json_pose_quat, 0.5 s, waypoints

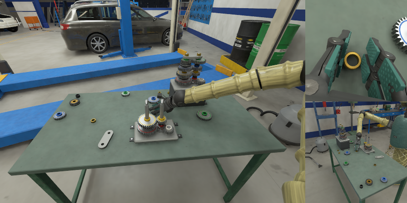R 812 -163 34, 53 52 -67, 70 -72 -1, 28. Base. Head -11 35. Camera 136 -18 583, 80 -16 -58, -20 -98 0
{"arm": {"position": [0.812, -0.163, 0.034], "rotation": [0.156, -0.846, -0.342, -0.378], "gripper": 0.028}, "base": [0.000, 0.000, 0.000], "head": [-0.198, 0.615]}

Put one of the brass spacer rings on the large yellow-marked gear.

{"arm": {"position": [0.780, -0.148, 0.194], "rotation": [0.106, -0.883, -0.231, -0.394], "gripper": 0.019}}
